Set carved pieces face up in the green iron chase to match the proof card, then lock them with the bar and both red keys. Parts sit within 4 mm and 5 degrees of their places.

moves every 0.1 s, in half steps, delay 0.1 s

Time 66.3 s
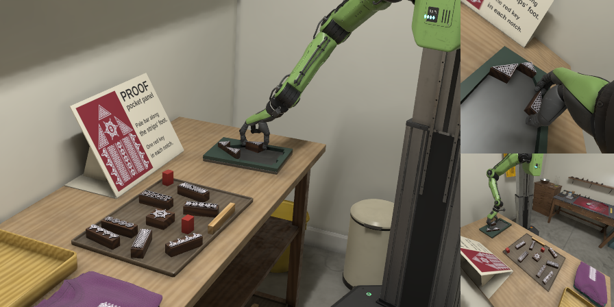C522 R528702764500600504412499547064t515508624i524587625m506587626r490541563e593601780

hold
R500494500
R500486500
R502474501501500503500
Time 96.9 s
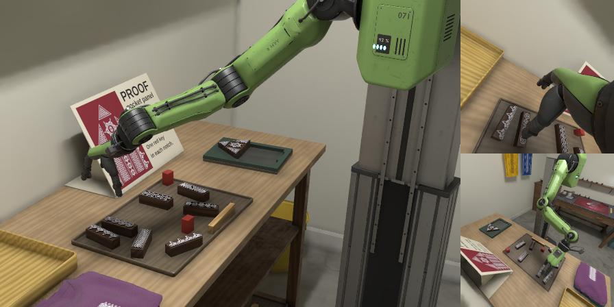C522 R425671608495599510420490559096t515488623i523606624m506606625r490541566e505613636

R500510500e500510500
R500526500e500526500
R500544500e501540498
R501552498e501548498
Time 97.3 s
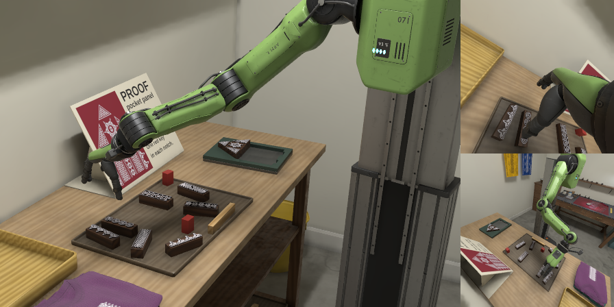C522 R425674609495599510420490560096t515488623i523606624m506606625r490541566e505615636

R499552497e501548498
R499546497e500546500
R501532498e499540502
hold
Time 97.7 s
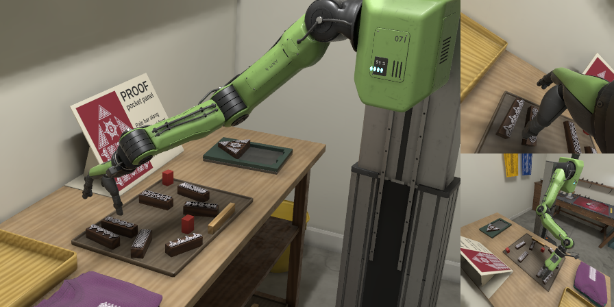C522 R425685608495599509420490559096t515488623i523606624m506606625r490541566e505626636

R500502500
hold
hold
hold
hold
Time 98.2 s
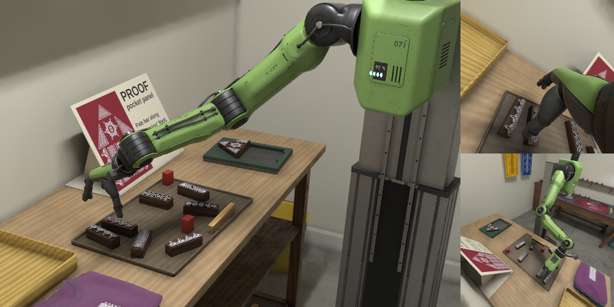C522 R425686608495599510420490559096t515488623i523606624m506606625r490541566e505628636

hold
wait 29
R499518490497498498500
R498536480492498497500
R499548478490498496500
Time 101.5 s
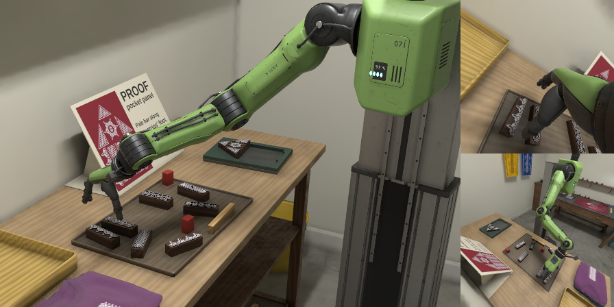C522 R425688607496600508420492559096t515488623i523606624m506606625r490541566e505628636

R497548482490498496500
R499542490493498496500
R499530497
R502516501498500499500
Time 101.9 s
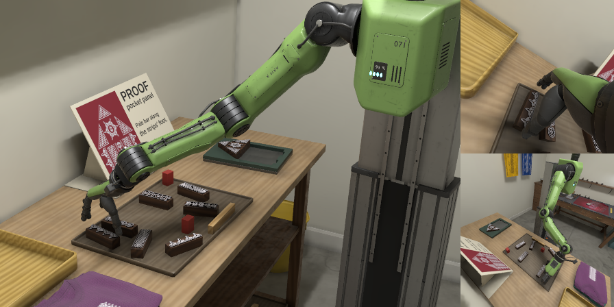C522 R425697604499600502419498558096t515488623i523606624m506606625r490541566e506631630

hold
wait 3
R498498499
hold
hold
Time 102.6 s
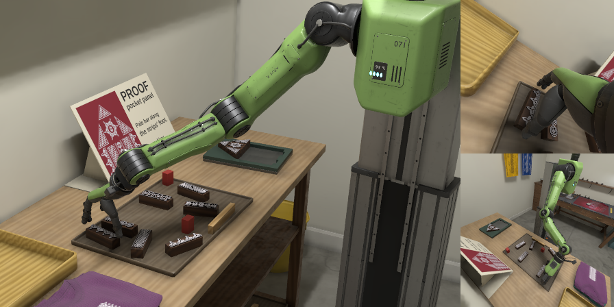C522 R425699604499600502419498558096t515488623i523606624m506606625r490541566e506631629

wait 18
R500502500
R500508500
R500514500498500499500
R501516498
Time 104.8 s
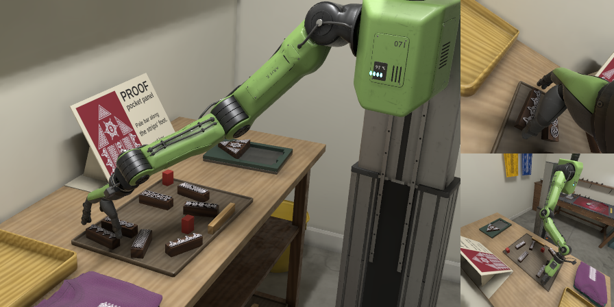C522 R425700604500600501419499558096t515488623i523606624m506606625r490541566e506631629

R501514498498500499500
R500510500
hold
R500502500
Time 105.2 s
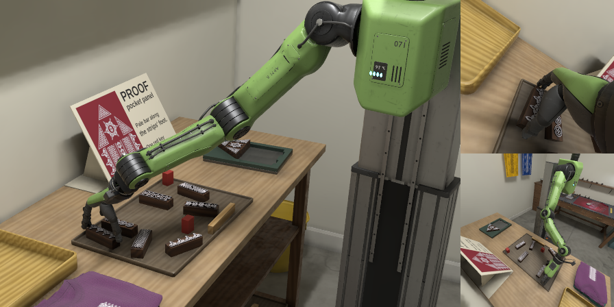C522 R425702604500600500419500558096t515488623i523606624m506606625r490541566e506631627

hold
Rt500511502i500495501m500495500
hold
Rt500510501i500493500m500495500
Rt500504501i500497501m500499500
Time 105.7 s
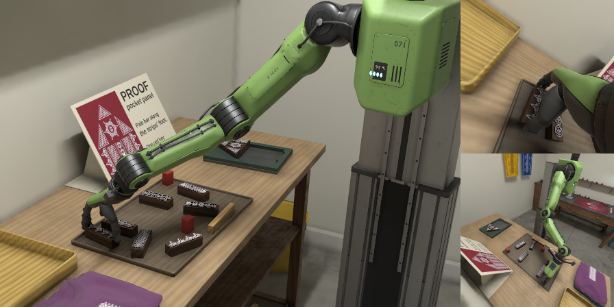C522 R425702604500600500419500558095t515493624i524604625m506603625r490541566e506631627

Rt500512502i500493502m500495501r500500499
Rt501520502i500488503m500490501r500500497
Rt501526502i499485503m500487501
Rr500500497
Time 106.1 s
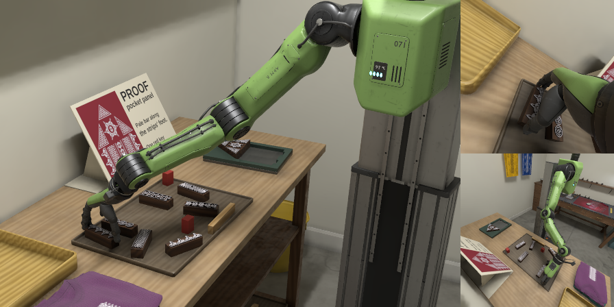C522 R425702604500600500419500558093t515494624i524603625m506602625r490541564e506631627

Rr500500497
hold
R502496501r500500497
R503486499501500503500
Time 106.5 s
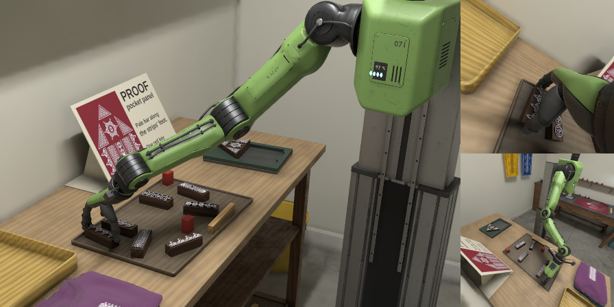C522 R425702604500600500419500558093t515494624i524602625m506602625r490541560e506631627

R502472501502500504500r500501497
R502460501505500503500
R498440499507502504500
R493418496508504505500r500501498
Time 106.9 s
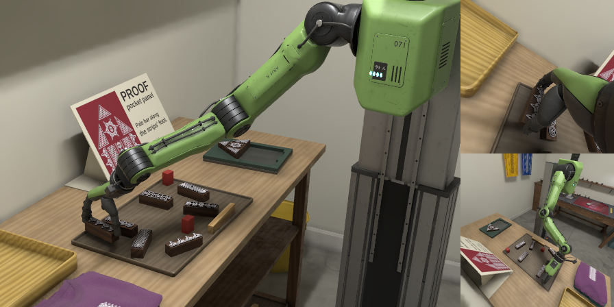C522 R425696604498600503419497558093t515494624i524602625m506602625r490542557e506631630

R504426505508500510500
R531462526504492517500
R561496546502484520500
R581506556498480518500
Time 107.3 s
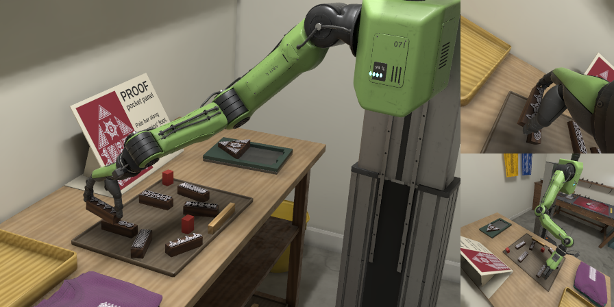C522 R428685607489599506418487556093t515494624i524602625m506602625r490543556e506628639

R589506554497478512500
R594502550498478506500
R595498544500476500500
R598496540500474496500
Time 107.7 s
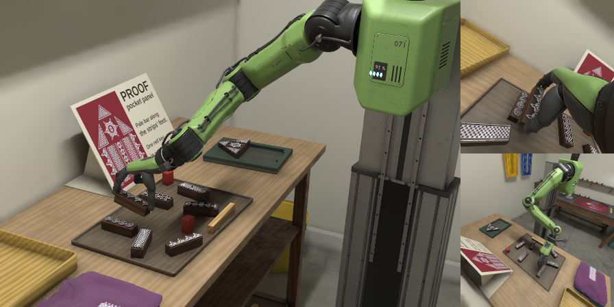C522 R446684618480598503412480543093t515494624i524602625m506602625r490543555e513618665

R597498537502476489500
R593498533504478486500
R583500526505482484500
R567502521504486486500
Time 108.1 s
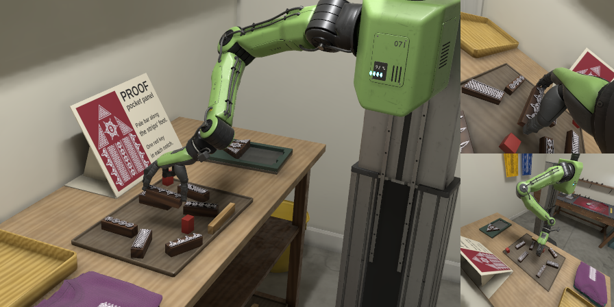C522 R466683626486599501405486526093t515494624i524602625m506602625r490543555e509597677

R545504514504492490500
hold
hold
hold
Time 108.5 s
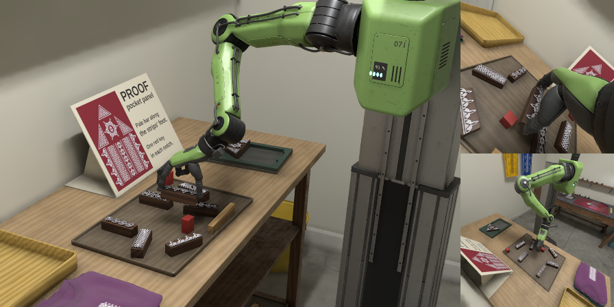C522 R473683628491600503403491521093t515494624i524602625m506602625r490543555e504588676

hold
hold
hold
R503500499
hold
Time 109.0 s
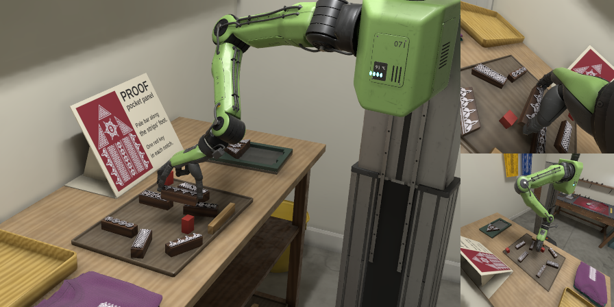C522 R474683628491600503403491522093t515494624i524602625m506602625r490543555e505589677

R501500498
hold
R500500500500500500500
B499500501
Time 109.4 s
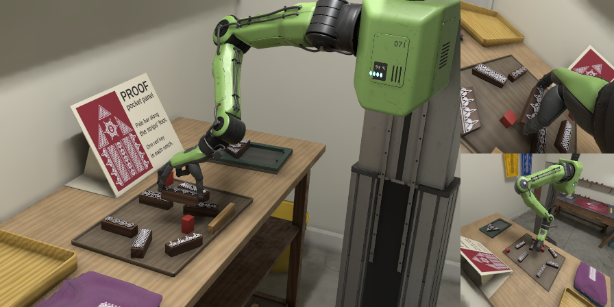C522 R474684628491600503403491522093t515494624i524602625m506602625r490543555e506589677

B493500505
B480500513
B465499522
B452499530
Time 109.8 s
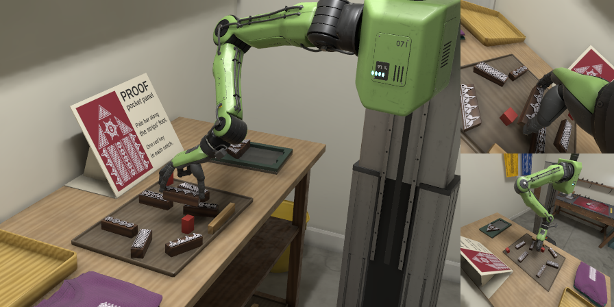C522 R476684629492600503402491519093t515494624i524602625m506602625r490543555e506589678

R505496503 B443498534
R502498501 B438498537
R499500497500498500500 B437498539
B440498536
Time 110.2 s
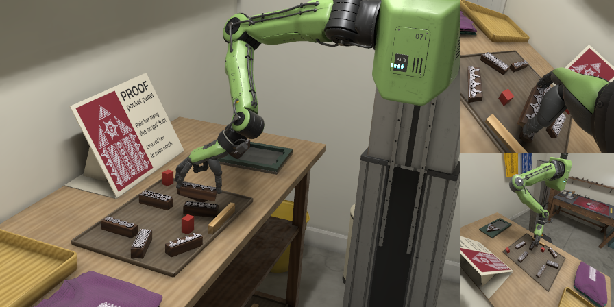C522 R487683636491600502401491509093t515494624i524602625m506602625r490543555e512589688

B446498533
R500500500 B456499527
B469499518
R497502498 B483499510
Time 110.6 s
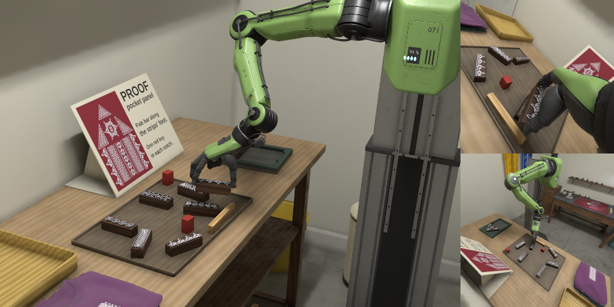C522 R496683644491600501400491500093t515494624i524602625m506602625r490543555e516589697

R498502496 B491500499
B486500484
Rt502525502r500501500 B472500470
R505496510 B457501457
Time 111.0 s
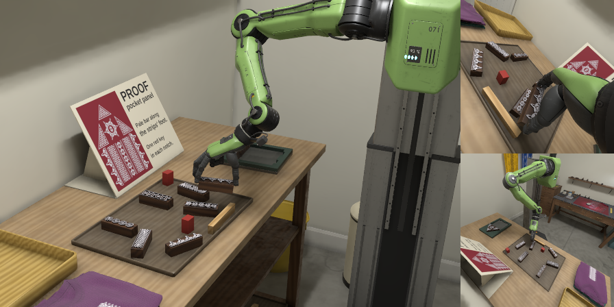C522 R498684650492600502400492501093t515494624i524602625m506602625r490543555e518589703

R505496515497502501500 B447502445
R504496509 B440503438
B437504436
B438503438
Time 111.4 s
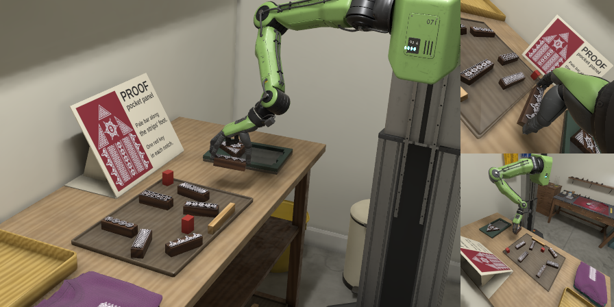C522 R509684693492600502402491518093t516494624i524602625m506602625r490544555e535589737

B443503444
B451502452
B463502463
B477501478
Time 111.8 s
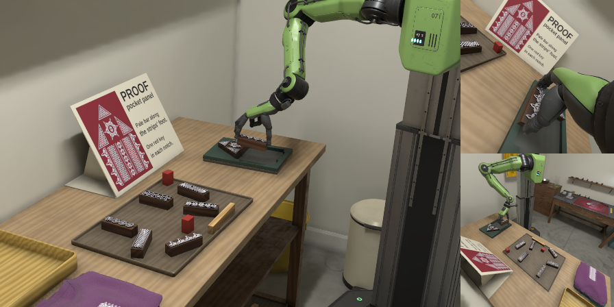C522 R527683732492600503406491533093t516494624i524602625m506602625r490544555e561588773

R496502491
hold
hold
hold
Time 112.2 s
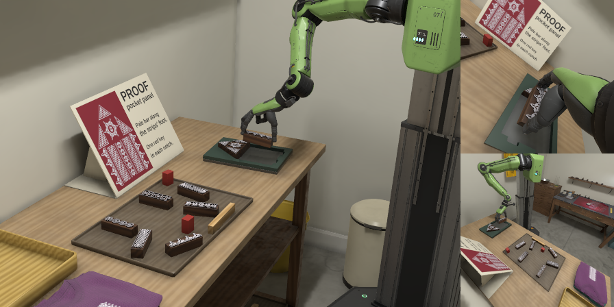C522 R530684737492600504407491535093t516494624i524602625m506602625r490544555e568589781

hold
hold
hold
hold
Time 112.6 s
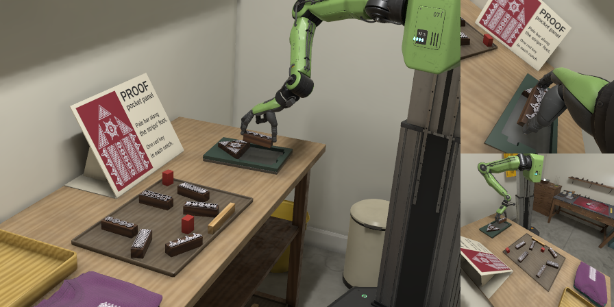C522 R530684737492600504407491535093t516494624i524602625m506602625r490544555e568589781

R476484485494500506500t500525502
R455470470485500512500
R445464456481498512500
R448466451482498510500e426438444
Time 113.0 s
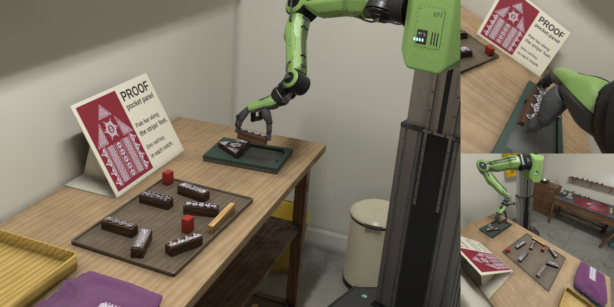C522 R524680733487599497407489536093t515494624i524602625m506602625r490544555e563585778

R453466447485496509500e448458455
R459466446485496509500e449458449
R462464441485496509500e434444421
R464464423483494508500
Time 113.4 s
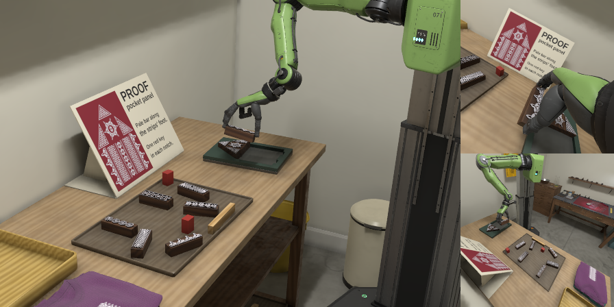C522 R514673722481597485407487535093t515494624i524602625m506602625r490544555e550574768

R469470421484494507500
R481484459491500504500
R489494498
R489492503501500506500
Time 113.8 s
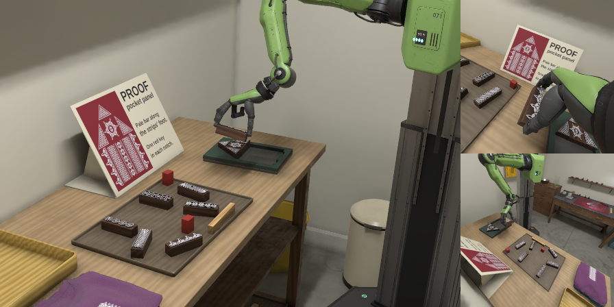C522 R508668709477594476407486534093t515494624i524602625m506602625r490544555e538564750

R483486489505494508500
R483486478505494508500
R487488480504496505500
R493490489502496504500
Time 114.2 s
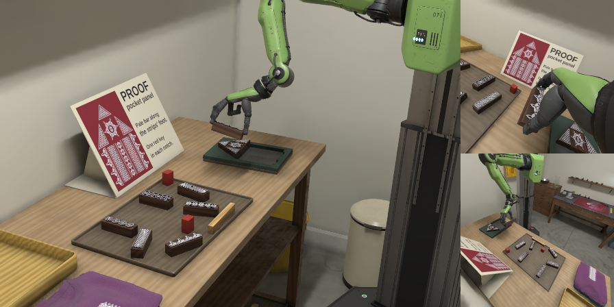C522 R505666707473594477407481531093t515494624i524602625m506602625r490544555e537563747

R496492495
R495490492502496504500
R491486485503496507500
R484480476505494510500
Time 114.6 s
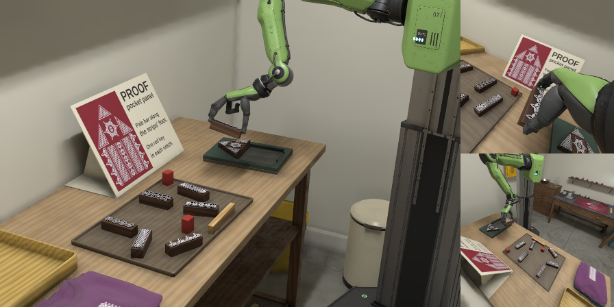C522 R504664706472593478406478528093t515494624i524602625m506602625r490544555e536562745

R482478477505494510500
R488486485
R495494497501498503500
hold
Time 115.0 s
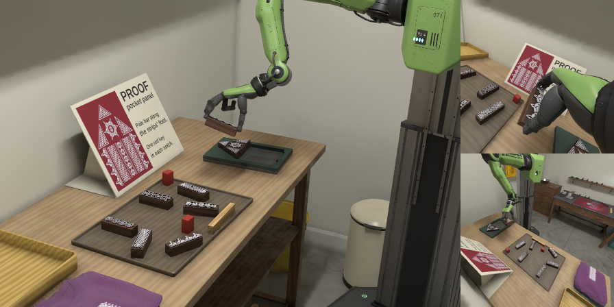C522 R501660702467592479407472524093t515494624i524602625m506602625r490544555e535559740

hold
R512506515502502497500
R524514534507504493500
R539524555509506489500
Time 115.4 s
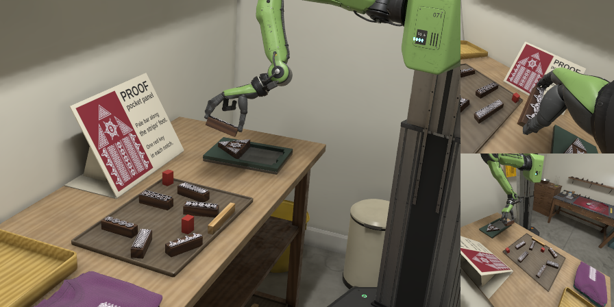C522 R502661704468593481407473524093t515494624i524602625m506602625r490544555e535560741

R547530565510506488500
R542530557509506486500
R533526545508504491500
R528524539507506493500
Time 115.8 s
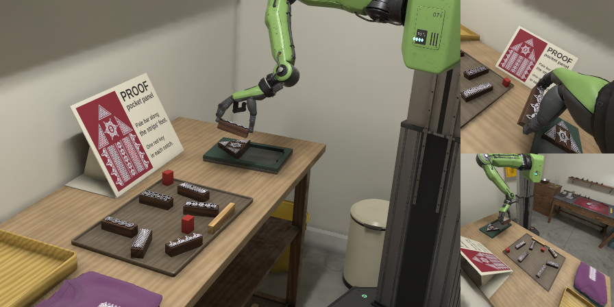C522 R511667717476596488406480527093t515494624i524602625m506602625r490544555e543568759

R528526539509506494500e559554568
R542538543511508490500e594588590
R558550551511508486500e599594576
R561554553515508484500
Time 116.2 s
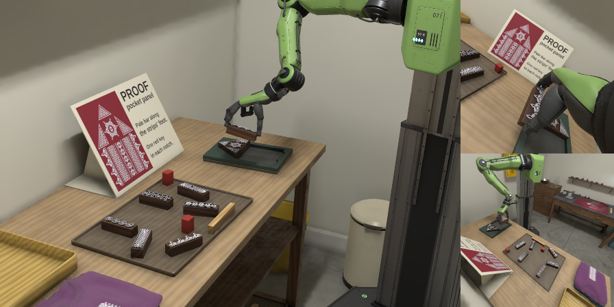C522 R518675726482598496406484530093t515494624i524602625m506602625r490544555e556580773

R555554549517508485500
R545550538516508486500
R535540527512506489500
R521522516507504493500
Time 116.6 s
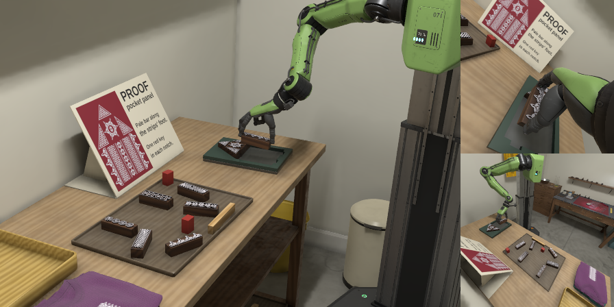C522 R529685735493599508406491534093t515494624i524602625m506602625r490544555e573596782

hold
hold
R501500498
R501500498
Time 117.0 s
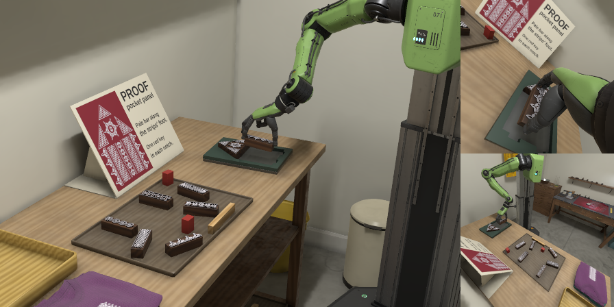C522 R531687737495599510407492535093t515494624i524602625m506602625r490544555e578601782

R501504498496500500500
R500510496491500499500
R499518494489500498500
R498526496488500497500
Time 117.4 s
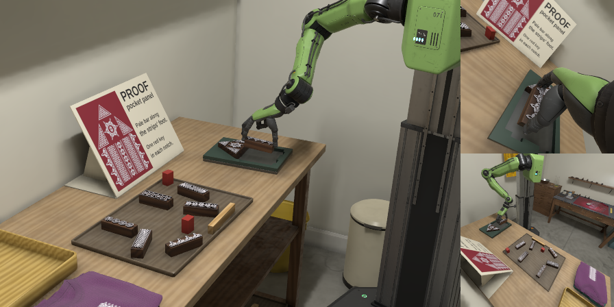C522 R531689736496600506407494535093t515494624i524602625m506602625r490544555e578600783

R497534498490500496500
R496540500496500495500
R497538498
R498530499499498497500
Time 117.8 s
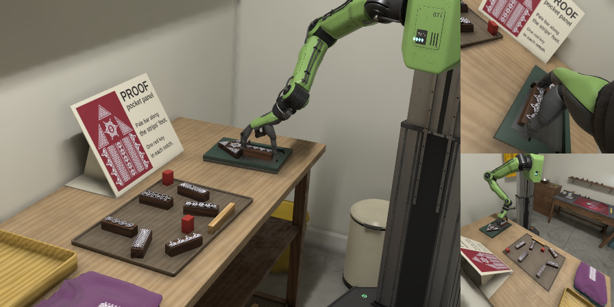C522 R531696736499600501407498536093t515494624i524602625m506602625r490544555e583606782

R500522500499498497500
R498516499
R498510499
R499504494
